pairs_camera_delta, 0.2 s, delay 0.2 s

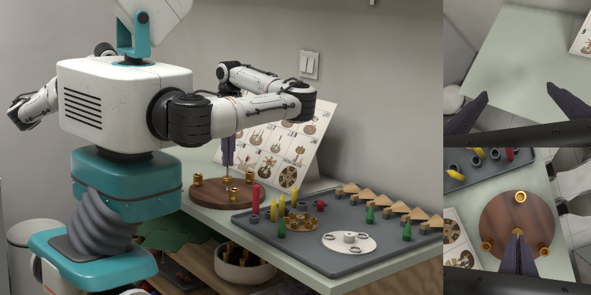R 18 40 1708, -2 96 27, -99 2 -14, 5. L -295 -100 1981, 23 71 66, 88 15 -46, 128. Base. Camera 618, 2 -96 -28

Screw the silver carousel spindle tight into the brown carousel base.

R: position x=+0 y=+12 z=+3 rotation rx=+0.0 ry=-0.5 rz=-0.2 grip=-5 | L: position x=+0 y=+0 z=+0 | base forward=+0 left=+0 turn_left=+0.0
